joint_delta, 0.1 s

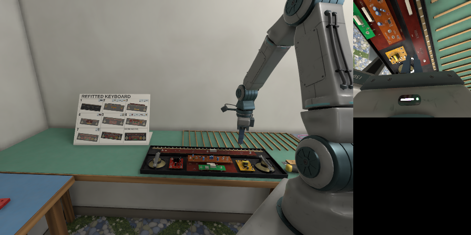R joints 42 21 7 123 -5 36 -61, 390 -240 102, 0 -1 -100, 50 -87 1, 8. Torso joints 494. Base. Camera 45 465 445, 71 -63 -30, -66 -75 1

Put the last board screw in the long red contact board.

R415524509460497516597492 B500500500
